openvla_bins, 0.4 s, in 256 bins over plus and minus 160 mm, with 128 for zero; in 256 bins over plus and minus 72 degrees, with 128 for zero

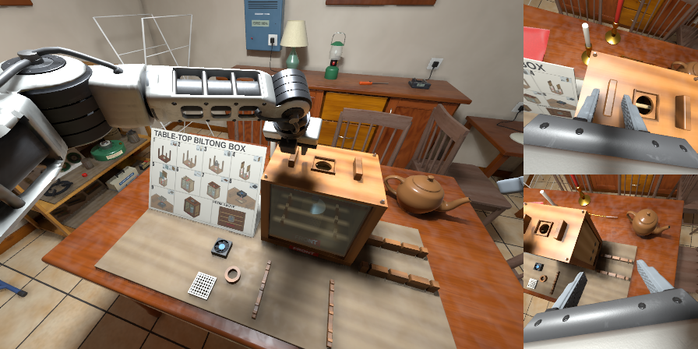R 414 13 296, -7 25 97, 99 -8 9, 90. L 82 -67 507, 19 26 95, 95 20 -25, 40. Base. Camera 608, 0 -76 -65

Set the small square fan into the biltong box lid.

128 128 128 128 128 128 208 90 148 81 125 128 128 161 128 128 128
